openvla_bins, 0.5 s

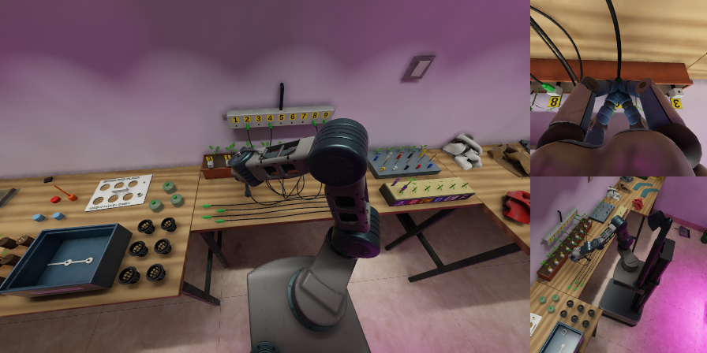R -84 -24 781, -8 7 99, -78 -62 -2, 3, tips 0 -14 159, 13 0 159, 0 8 158, -8 0 158. Base. Head -8 50. Camera 726, 0 -64 -77

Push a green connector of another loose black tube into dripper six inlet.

126 115 154 128 129 129 0 128 132 124 123 128 121 128 123 121 133 128 121 128 128 128 128 128
